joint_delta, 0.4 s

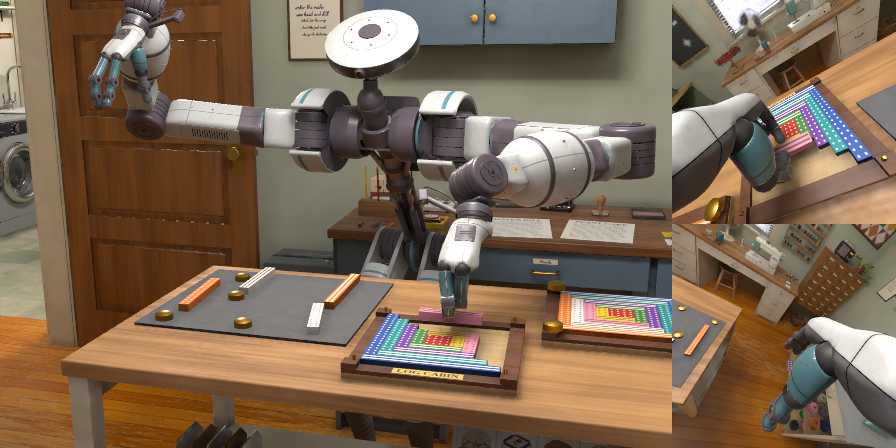R joints 131 70 -52 110 -96 103 -144, 632 -406 1258, 0 0 -100, 100 0 0, 119, tips 21 -14 152, 30 130 154, 6 130 155. L joints 128 71 -96 103 62 -60 56, 798 452 914, 5 -5 -100, -97 -26 -3, 7, tips 24 -38 134, 27 -74 136, 9 -56 79. Torso joints 331. Base. Camera 2043 883 1383, -86 -45 -23, -46 89 -1

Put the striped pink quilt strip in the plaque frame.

Rt500500500 L497500500502493503505493t501491496i502508496m500500500 B500500500
